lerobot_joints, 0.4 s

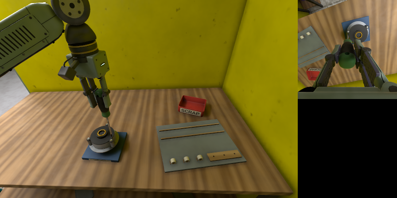R joints -70 112 62 99 62 112 140, 638 104 259, 0 0 -100, 1 100 0, 31. Torso joints 607. Base. Camera 359 -165 511, 75 30 -58, 33 -94 -6
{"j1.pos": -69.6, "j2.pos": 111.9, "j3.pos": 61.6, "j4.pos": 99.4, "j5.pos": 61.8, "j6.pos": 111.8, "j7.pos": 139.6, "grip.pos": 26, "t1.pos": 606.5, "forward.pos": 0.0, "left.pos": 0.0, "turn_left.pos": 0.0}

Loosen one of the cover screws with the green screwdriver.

{"j1.pos": -68.9, "j2.pos": 108.6, "j3.pos": 59.0, "j4.pos": 100.9, "j5.pos": 63.3, "j6.pos": 114.8, "j7.pos": 160.7, "grip.pos": 18, "t1.pos": 606.4, "forward.pos": 0.0, "left.pos": -0.1, "turn_left.pos": 0.0}
